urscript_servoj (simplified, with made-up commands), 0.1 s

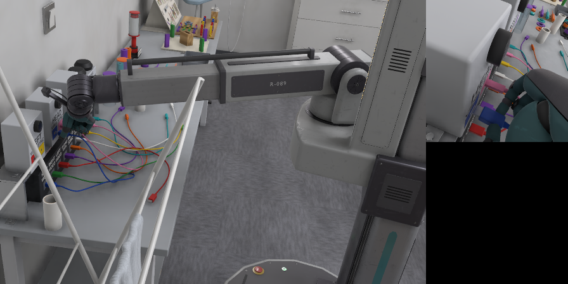R joints -28 84 236 -35 -79 121, 775 263 150, 31 18 -93, 17 -98 -13, 0, tips 19 34 105, 19 59 104, 8 32 69, -8 28 63, -17 31 56. Torso joints 701. Base. Camera 51 1366 874, 22 -85 -48, -95 -30 10
servoj([-0.4865, 1.4654, 0.236, -0.6085, -1.3776, 2.1106])
rq_move(255)
set_thumb([0.019, 0.034, 0.105])
set_index([0.019, 0.059, 0.104])
set_middle([0.008, 0.032, 0.069])
set_ring([-0.008, 0.028, 0.063])
set_little([-0.017, 0.031, 0.056])
set_torso([0.701])
set_base([0.000, 0.000, 0.0000])

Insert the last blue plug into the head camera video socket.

servoj([-0.4834, 1.4621, 0.232, -0.6080, -1.3552, 2.0836])
set_thumb([0.020, 0.044, 0.099])
set_index([0.021, 0.050, 0.098])
set_middle([0.007, 0.032, 0.069])
set_ring([-0.008, 0.029, 0.062])
set_little([-0.016, 0.031, 0.056])
